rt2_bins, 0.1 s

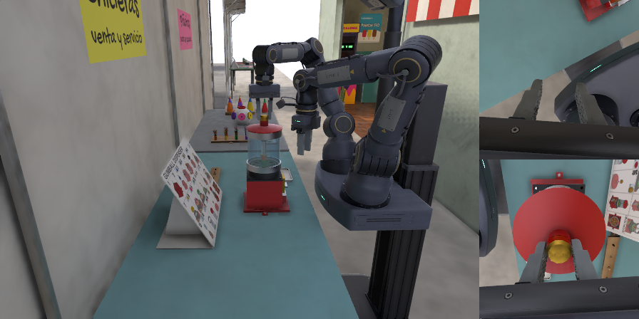R 388 -74 370, 0 0 -100, 100 7 0, 30. L 271 129 302, 0 -1 -100, -58 -81 1, 42. Base. Camera 484 1148 641, 0 -94 -34, -100 1 -2

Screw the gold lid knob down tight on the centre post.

0 128 128 128 128 128 89 253 128 128 128 128 128 128 158 128 128 128
